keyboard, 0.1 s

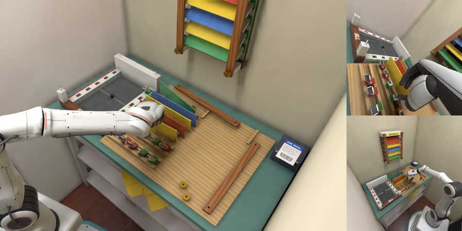R -88 895 787, 12 98 17, 2 -17 98, 27, tips 21 42 177, 34 90 178, 9 91 178, -14 57 94, -30 56 84. Base. Camera 1034, 1 72 70, 100 -2 0

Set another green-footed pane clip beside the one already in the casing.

> d2 s11 q4 l1 x1
